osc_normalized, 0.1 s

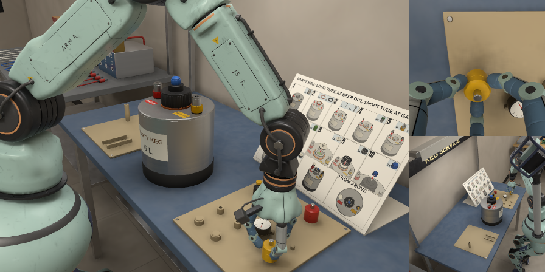R 301 -391 46, 0 1 -100, 50 86 1, 29, tips 0 -22 147, 20 11 148, -20 11 147. Base. Camera -136 -755 556, 53 73 -43, 81 -59 1

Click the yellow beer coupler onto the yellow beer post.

[0.014, 0.077, 0.079, 0.000, 0.000, 0.000, 0.80, 0.000, 0.013, -0.002, -0.007, -0.003, -0.003, 0.009, -0.008, -0.006, 0.000, 0.000, 0.000]
